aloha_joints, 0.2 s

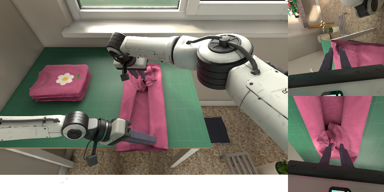R joints 83 -14 -109 43 -108 76 -105, 607 19 802, 34 -24 -91, 23 96 -17, 26. L joints 56 50 -99 123 73 -21 63, 290 -24 795, 0 -82 -57, 0 57 -82, 22. Torso joints 337. Base. Head 0 55. Camera 142 0 1295, 57 0 -82, 0 -100 0
[0.969, 0.874, -1.729, 2.141, 1.281, -0.364, 1.098, 0.17, 1.451, -0.239, -1.894, 0.749, -1.877, 1.325, -1.834, 0.21, 0.337, 0.000, 0.000, 0.000, -0.001, 0.962]

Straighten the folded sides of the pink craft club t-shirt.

[1.003, 0.935, -1.750, 2.163, 1.395, -0.358, 0.990, 0.17, 1.467, -0.247, -1.882, 0.755, -1.865, 1.343, -1.833, 0.21, 0.337, 0.000, 0.000, 0.000, -0.001, 0.961]
